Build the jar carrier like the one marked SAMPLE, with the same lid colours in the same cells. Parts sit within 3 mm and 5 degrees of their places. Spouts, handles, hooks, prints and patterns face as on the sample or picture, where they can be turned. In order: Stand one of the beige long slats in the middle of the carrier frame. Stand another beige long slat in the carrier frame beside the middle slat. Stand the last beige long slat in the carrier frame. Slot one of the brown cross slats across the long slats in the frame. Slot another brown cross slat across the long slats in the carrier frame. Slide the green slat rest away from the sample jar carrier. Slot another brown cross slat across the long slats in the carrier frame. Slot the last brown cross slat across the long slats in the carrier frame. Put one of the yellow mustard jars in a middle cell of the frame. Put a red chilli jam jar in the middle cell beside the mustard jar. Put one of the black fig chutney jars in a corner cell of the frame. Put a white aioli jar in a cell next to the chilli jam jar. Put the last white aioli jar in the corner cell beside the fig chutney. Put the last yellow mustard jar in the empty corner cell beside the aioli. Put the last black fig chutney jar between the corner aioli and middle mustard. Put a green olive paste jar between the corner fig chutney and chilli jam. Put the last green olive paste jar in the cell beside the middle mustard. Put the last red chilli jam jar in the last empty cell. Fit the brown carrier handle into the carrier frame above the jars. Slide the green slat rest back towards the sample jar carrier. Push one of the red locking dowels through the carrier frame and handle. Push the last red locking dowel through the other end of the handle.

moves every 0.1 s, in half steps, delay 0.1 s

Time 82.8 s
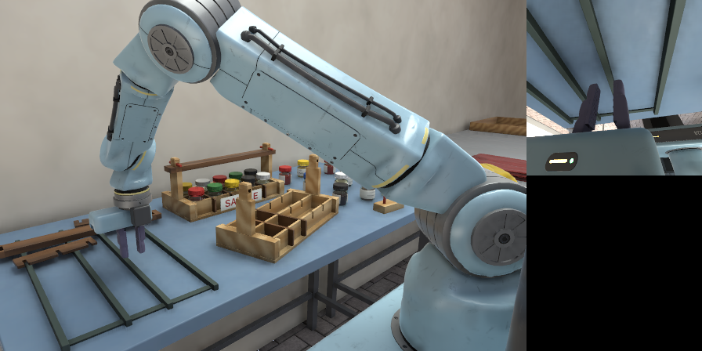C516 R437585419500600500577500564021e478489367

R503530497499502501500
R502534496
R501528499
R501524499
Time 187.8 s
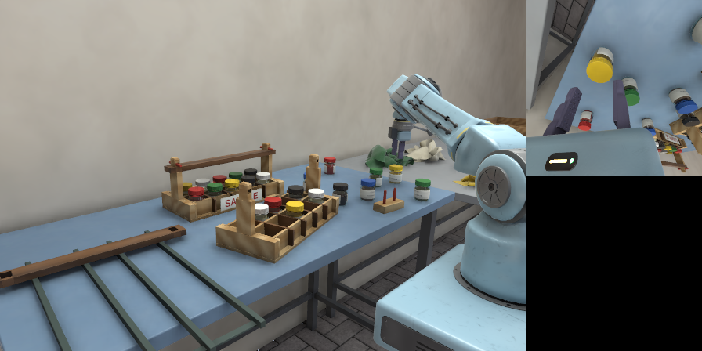C516 R616571569499600501503501400050e594517491

hold
R499522501
R500542500497500500500
R500548500
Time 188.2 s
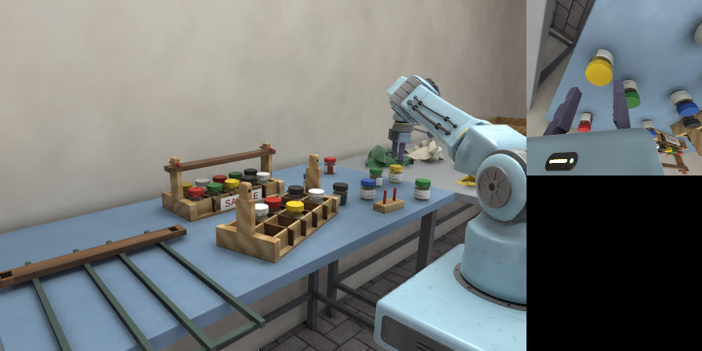C516 R616576569499600500503500400050e593519491

R500542500
R500530503
R500522506
hold
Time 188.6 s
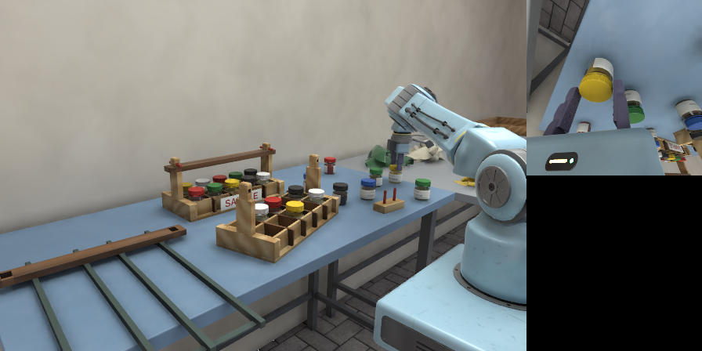C516 R616582570499600500503500400050e593523492

hold
hold
R500500500
R500500500500500500460
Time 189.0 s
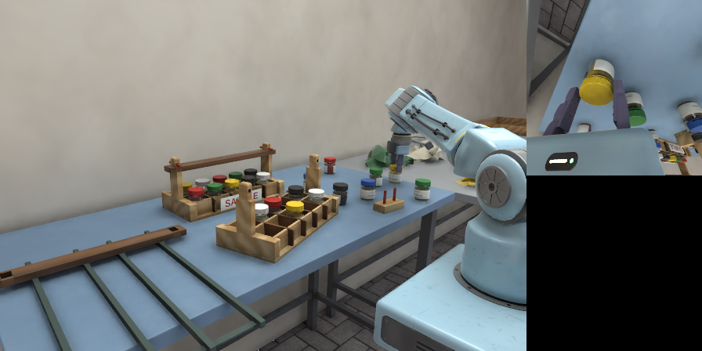C516 R616583570499600500503500400050e593524493

R500500500500500500460
R500500500500500500460
R500500500500500500490
R500498500500500500490
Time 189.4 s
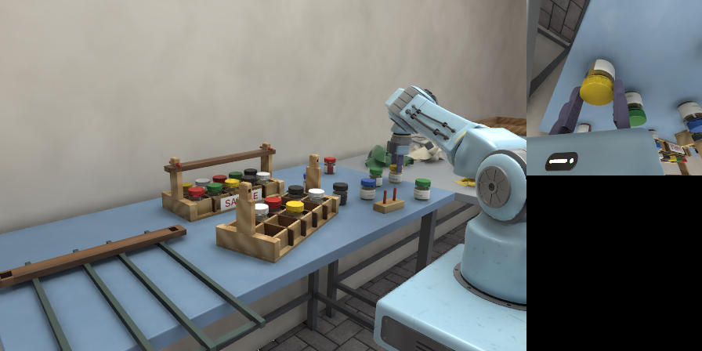C516 R616583570499600500503500400044e593524493

R503482494500500500490
R506466486
R509460465500494500500
R510464445500488500500
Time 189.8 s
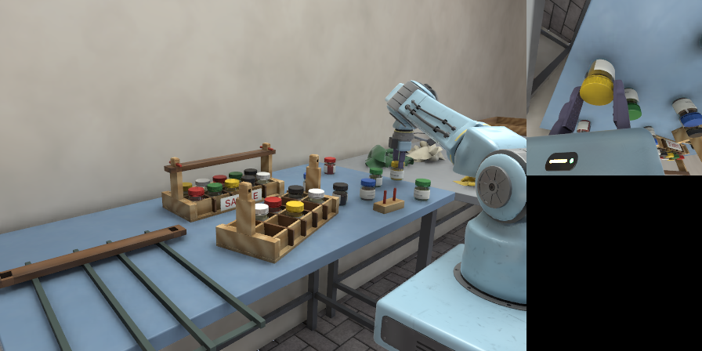C516 R617578566499600500505500400044e590517491

R501464432500484500500
R480464421500478500500
R461464412500470500500
R441466408499464499500e406434434
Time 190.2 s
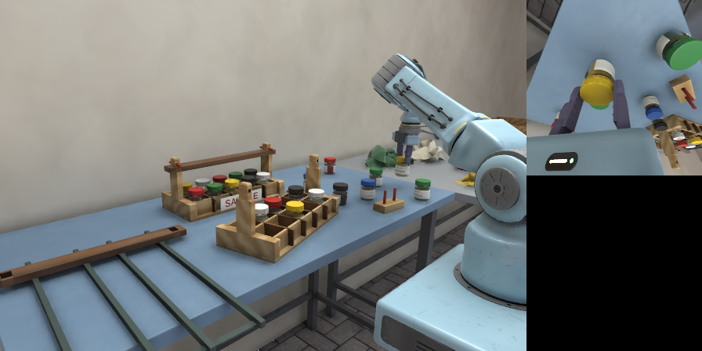C516 R615571552498600500518501402044e579505484

R428468406499460499500e406440429
R418472410499458499500
R415474412500458500500
R411478416500458500500
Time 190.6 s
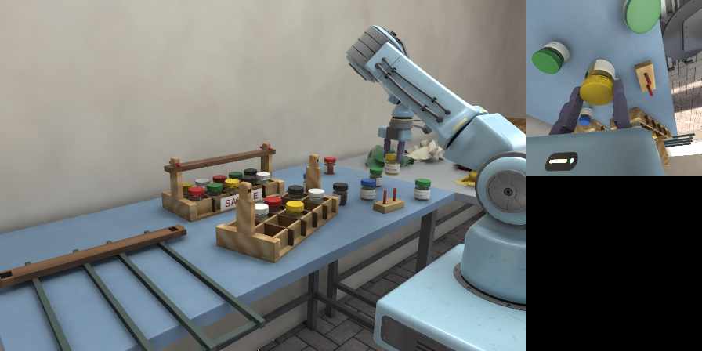C516 R597564529499600500550501413044e556488464

R406480420500458500500
R406482423499458499500
R403482423499458499500
R402484424500458500500e455470409
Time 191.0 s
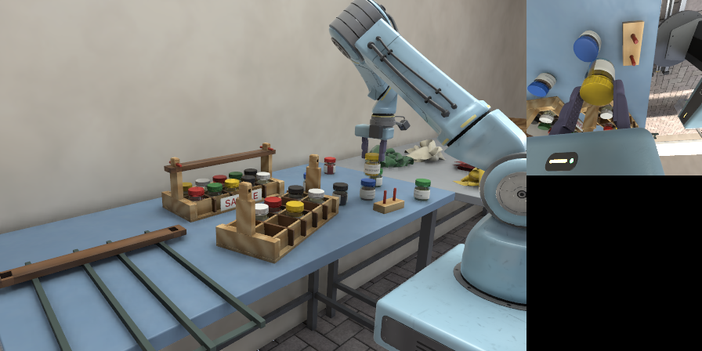C516 R576561512500600500575500433044e544478444

R403486426500458500500
R402488427499458501500
R403490429499460501500
R402492430500460500500
